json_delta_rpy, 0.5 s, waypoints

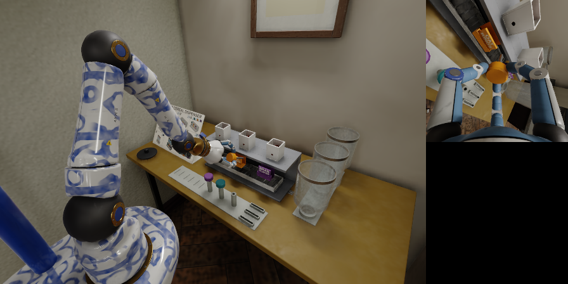R 565 2 208, 74 -22 -63, 17 -85 50, 36, tips 0 -26 146, 23 14 146, -22 12 146. Base. Camera -14 -400 716, 65 55 -52, 60 -79 -8

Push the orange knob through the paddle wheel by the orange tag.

{"arm": {"position": {"x": 22.1, "y": 15.9, "z": -4.9}, "rotation": {"roll": 2.9, "pitch": -20.5, "yaw": 5.3}, "grip": 0.15, "thumb": {"thumb_x": 0.0, "thumb_y": 15.8, "thumb_z": -6.2}, "index": {"index_x": -18.4, "index_y": -11.3, "index_z": -9.4}, "middle": {"middle_x": 19.9, "middle_y": -12.7, "middle_z": -10.0}}, "base": {"forward": 0.2, "left": 0.0, "turn_left": 0.0}}
